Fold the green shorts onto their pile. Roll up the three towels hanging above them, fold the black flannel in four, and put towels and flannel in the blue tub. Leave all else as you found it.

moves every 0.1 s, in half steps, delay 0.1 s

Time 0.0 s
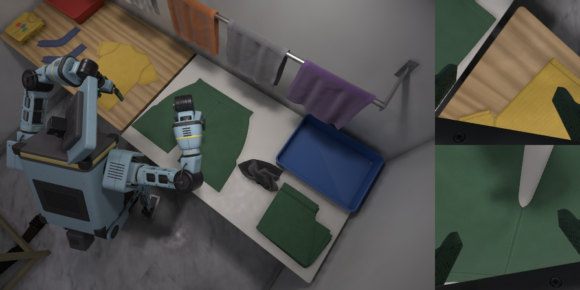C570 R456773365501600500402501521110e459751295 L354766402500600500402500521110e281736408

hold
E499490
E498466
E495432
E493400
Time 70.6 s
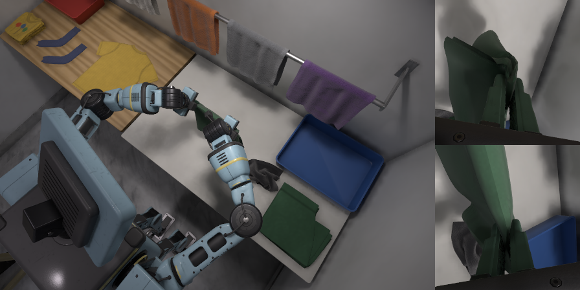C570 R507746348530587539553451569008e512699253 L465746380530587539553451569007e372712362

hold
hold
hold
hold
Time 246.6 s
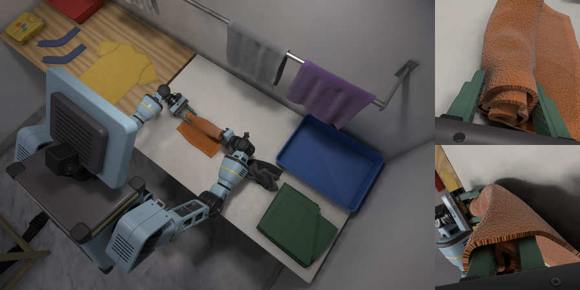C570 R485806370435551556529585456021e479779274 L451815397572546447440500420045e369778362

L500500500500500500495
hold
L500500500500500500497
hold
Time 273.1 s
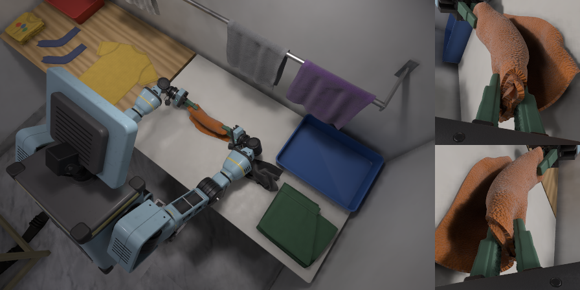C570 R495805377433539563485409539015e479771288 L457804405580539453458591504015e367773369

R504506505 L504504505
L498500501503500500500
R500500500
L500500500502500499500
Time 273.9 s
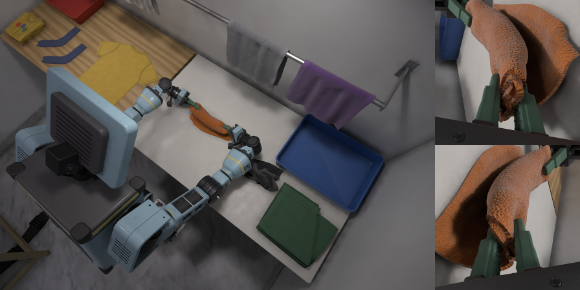C570 R496807379436542564476410536015e479770289 L459806407580542457459590512015e368772370

R500504500509492489500 L499504498514510495500
R498508497518484477500 L498508497527518490500
R498508497523480473500 L496508498533520488500
R498508494523480473500 L495508496532518486500
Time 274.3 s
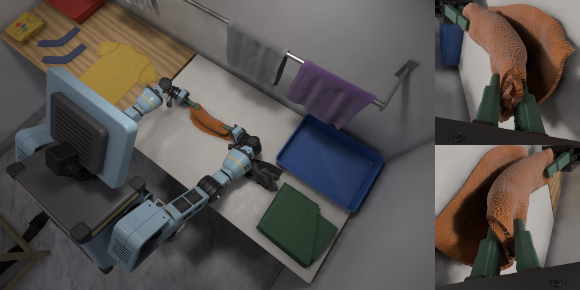C570 R496807379436544563467410529015e479769289 L458807407579543456463590523015e368771371

R499506496523480473500 L495508496531518488500
R498510494520480473500 L495508496532520489500
R499508496520482473500 L496506498533520488500
R498510494523482473500 L496508498532520486500
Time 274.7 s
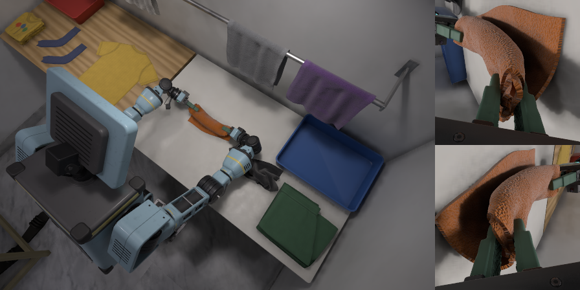C570 R495809378435547561447415509015e479769289 L458809406577547456476585548015e368772371

R498508494523480473500 L496510498531520488500
R499506496523480473500 L496508498532520489500
R499506496524480475500 L496504498532522486500
R500504493524478475500 L493504498533524484500
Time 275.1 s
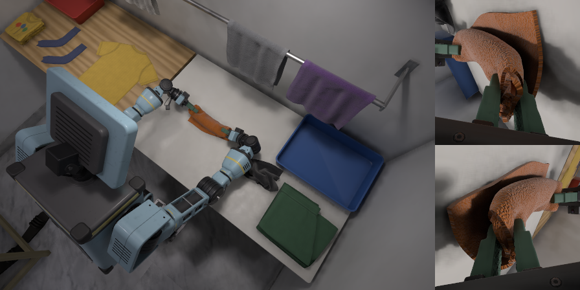C570 R494811377436550559431430485015e479771288 L457810405575550456495570571015e367772371

R500502493527476476500 L493502498531524482500
R501502494527476476500 L493502498531522482500
R502504493527478476500 L492502499533522484500
R501502492527478476500 L492502499533524484505
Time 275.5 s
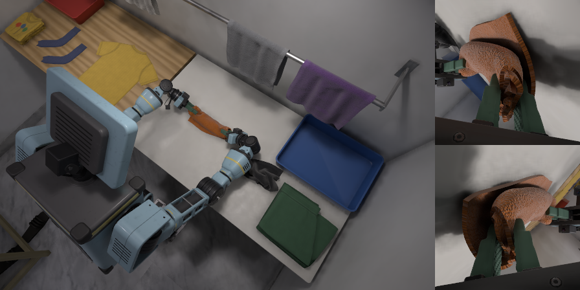C570 R494811377436550558425445463015e479770288 L457811404574550455514555583015e366773371

R501502492527478476500 L493502500533524484500
R501502492526476474500 L493502500533524484500
R501504492526476474500 L491504501533524484500
R501504492527476476500 L491504501533524484500
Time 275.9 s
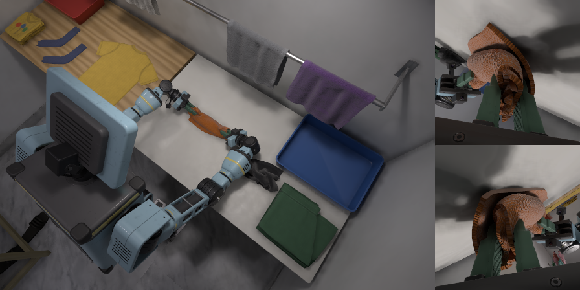C570 R493811376435550557425468442015e479771287 L456811403573550454534531589014e366774371

R503504490527478476500 L490504500533524484500
R504504492526478474500 L490504500533524484500
R504506492526478474500 L491506501533524484500
R504506492526476474500 L490506503533524484500
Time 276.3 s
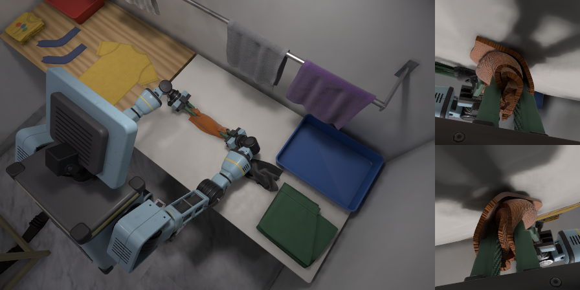C570 R492812375435550556432494426015e479772286 L455811402573550453551505586014e365774371

R503506490526476474500 L490506503534524485500
R504506492526478474500 L490508503534522485500
R506508491527478473500 L491508504534522485500
R506508491523478473500 L489508505532522486500
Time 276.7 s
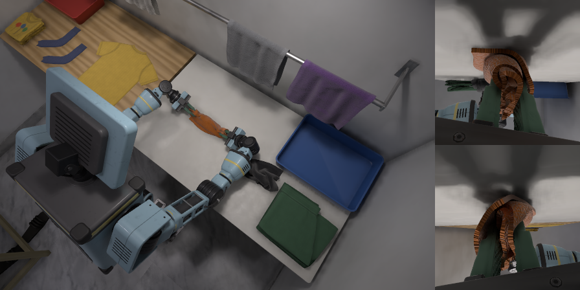C570 R492812374434551555447521418015e479773285 L455811401572551453564479574014e364775371

R507508492514486482500 L490508507521514492500
hold
hold
hold
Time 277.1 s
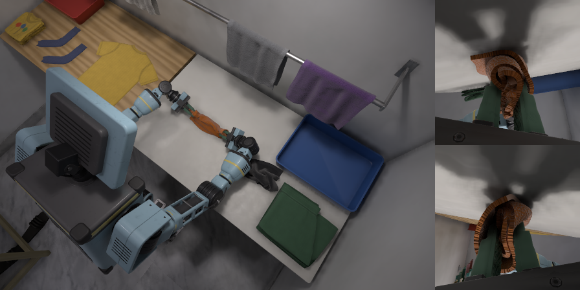C570 R491812373434551555459537417014e479773284 L454811401572551452568464563014e363775371

R508508497 L493508508
R506508498496500498510
R506508498496500498503 L495508506
R503508498498500497506 L496508505
R502506499
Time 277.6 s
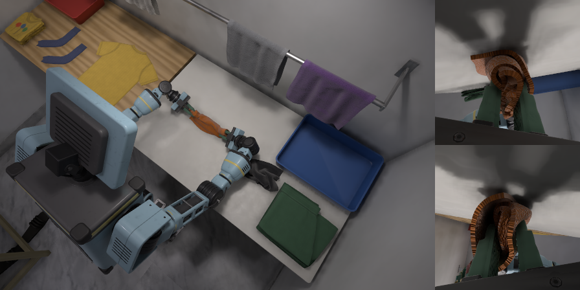C570 R491812374434552555459536416021e479773284 L455811401571551453568464563014e363775371

R503506500 L497508502
hold
R502506499
hold
R503506498
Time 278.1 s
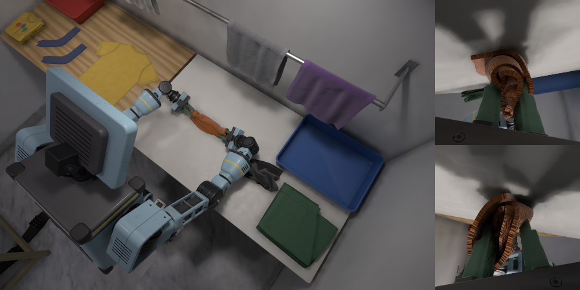C570 R491812374435552555459537416026e479773284 L455811401571552453568464563014e363775370

R511500492
R521494485
R527490480
R527486480
